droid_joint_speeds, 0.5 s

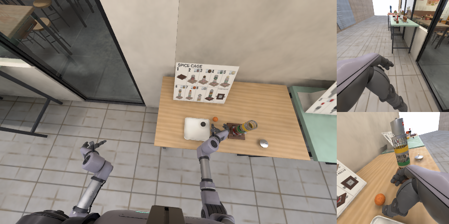R joints -12 -3 82 -69 -41 150, 454 -331 71, 77 0 -64, 0 -100 0, 66, tips 15 7 124, 24 87 125, 5 87 125, -11 40 66, -27 38 59. L joints -41 23 114 -29 -65 146, 258 476 109, 57 6 -82, 24 -97 10, 96, tips 15 12 123, 26 -105 124, 5 -106 125, -16 -106 122, -40 -102 103. Torso joints 586. Base. Camera 216 5 874, 36 3 -93, 9 -100 0

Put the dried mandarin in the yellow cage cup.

[0.38, 0.06, -0.69, -0.31, 0.09, 0.47, 0.32, 0.000, 0.000, 0.000, 0.000, 0.000, 0.000, 0.000, 0.000, 0.000, 0.000, 0.000, 0.000, 0.000, 0.000, 0.000, 0.00, 0.00, 0.00, 0.00, 0.00, 0.00, 0.00, 0.000, 0.000, 0.000, 0.000, 0.000, 0.000, 0.000, 0.000, 0.000, 0.000, 0.000, 0.000, 0.000, 0.000, 0.000, 0.000, 0.000, 0.000, 0.000]
